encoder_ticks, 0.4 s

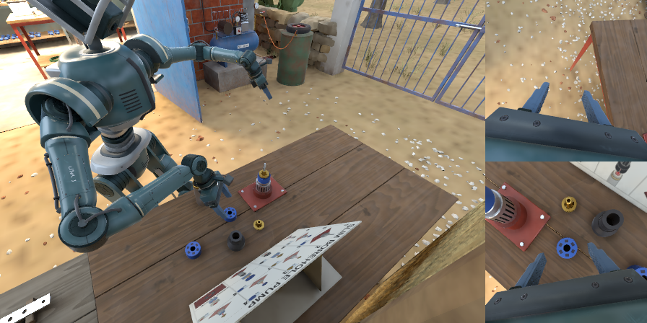R joints 53 51 -75 116 -139 75 63, 456 -192 74, 41 3 -91, 7 -100 0, 80. L joints 57 70 -57 100 -124 74 53, 533 441 196, 47 20 -86, 40 -91 1, 64. Torso joints 439. Base. Camera 603 -638 725, -14 71 -69, 98 18 -1
2646,2624,1192,3370,471,2902,2760,80,2700,2844,1403,3183,642,2894,2647,64,439,0,0,2048

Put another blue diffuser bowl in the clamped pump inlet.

2641,2629,1190,3366,474,2891,2748,80,2700,2844,1403,3183,641,2894,2648,64,439,0,0,2048
